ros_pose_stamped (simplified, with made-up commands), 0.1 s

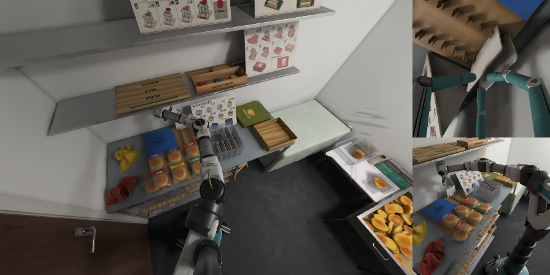R 525 -757 141, -17 -36 -92, 69 -71 15, 20, tips 0 -16 199, 15 9 199, -14 8 199. Base. Head -68 56. Camera 9 -78 1097, 20 -51 -84, -93 -37 0
pose: {position: {x: 0.5251, y: -0.7566, z: 0.1410}, orientation: {x: 0.911, y: 0.357, z: -0.149, w: 0.140}}
gripper: {position: 0.0204}
thumb: {thumb_x: 0.0000, thumb_y: -0.0164, thumb_z: 0.1991}
index: {index_x: 0.0146, index_y: 0.0089, index_z: 0.1988}
middle: {middle_x: -0.0140, middle_y: 0.0083, middle_z: 0.1991}
base: {forward: 0.0000, left: 0.0000, turn_left: 0.000}
head: {pan: -1.190, tilt: 0.982}

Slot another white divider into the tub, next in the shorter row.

pose: {position: {x: 0.5273, y: -0.7570, z: 0.1261}, orientation: {x: 0.911, y: 0.358, z: -0.149, w: 0.140}}
thumb: {thumb_x: 0.0000, thumb_y: -0.0161, thumb_z: 0.1991}
index: {index_x: 0.0147, index_y: 0.0089, index_z: 0.1988}
middle: {middle_x: -0.0141, middle_y: 0.0082, middle_z: 0.1990}
base: {forward: 0.0001, left: -0.0001, turn_left: 0.000}
head: {pan: -1.188, tilt: 0.982}
